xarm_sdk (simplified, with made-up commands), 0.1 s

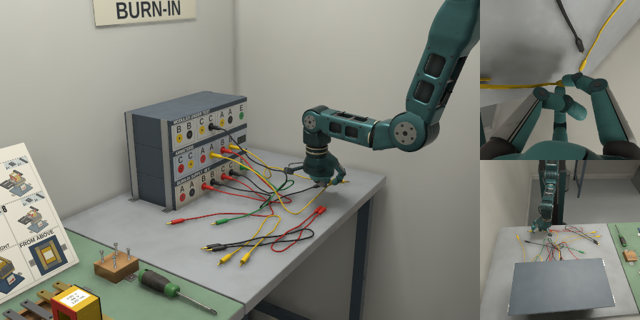R 419 -153 896, 0 -68 -74, 0 -74 68, 19, tips 0 30 106, 11 6 150, -10 6 150. Base. Camera -129 1079 1441, 55 -77 -34, -82 -58 -1
arm.set_servo_cartesian([418.6, -152.8, 895.8, 137.4, 0.0, 0.2])
arm.set_gripper_position(111)
arm.move_thumb(0.0, 29.6, 106.0)
arm.move_index(10.6, 6.1, 150.1)
arm.move_middle(-10.3, 6.0, 149.9)
base.move(0.0, 0.0, 0.0)

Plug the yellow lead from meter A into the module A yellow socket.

arm.set_servo_cartesian([420.5, -146.6, 929.4, 131.6, 1.3, 11.5])
arm.move_thumb(0.0, 29.5, 106.1)
arm.move_index(-10.4, -5.9, 134.3)
arm.move_middle(10.5, -6.0, 134.2)
